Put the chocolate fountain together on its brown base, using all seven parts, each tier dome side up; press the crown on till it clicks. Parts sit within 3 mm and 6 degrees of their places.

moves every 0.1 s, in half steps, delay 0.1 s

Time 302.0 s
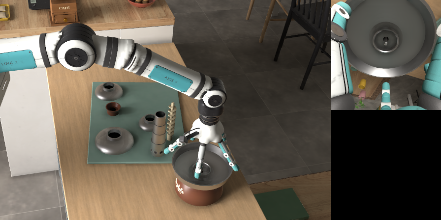C539 R551769531501600500527500596155t500416647i613463629m551570647r449570647l390464632e455667523

R467434551494508490500t500508500m494491500r506491500
R457436570490514482500t500506500m494491500r506491500
R447448581488518479500t500505500m494491500r506491500
R445458587486520477500t500504500m494492500r507491500
R445466590488520476500t500505500m494491500r507491500
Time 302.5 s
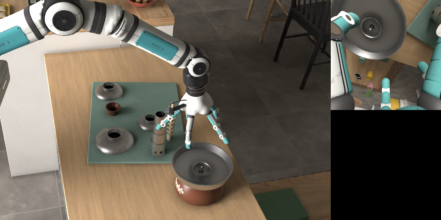C539 R542754548514598490538504592126t500428647i613463629m541557647r458557647l390464632e443643535

R444472592488520476500t500507500m494491500r507491500
R442474590488520476500t500508500m494491500r507491500
R444476592487520475500t500508500m493491500r507491500
R445478593485522476500t500508500m493491500r507491500
R446484595486522477500t500508500m493491500r507490500
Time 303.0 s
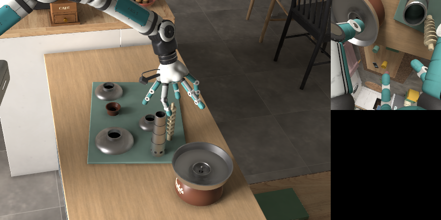C539 R528747574533591474556504583098t500438647i613463629m532544647r468544647l390464632e431635551

R446490595488520476500t500508500m493491500r507490500
R451502588489518478500t500509500m493490500r507490500
R458516577490516482500t500510500m493490500r507490500
R477536551493510488500t500511500m496495500r503495500
R496550524496506493500t500511499m496495499r503495499
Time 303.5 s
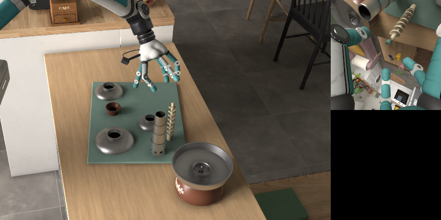C539 R516748597543579458569501572067t500451647i613463629m523531647r478530647l390464632e426644567

R510550499t500511499
R511538488t500505500m499499500r501499500
R505518491t500505498i498501502m496495498r504495498l498500498
R499504496t500500501i499500500m499499500r501500500l497499497
Rt500504500i500500499
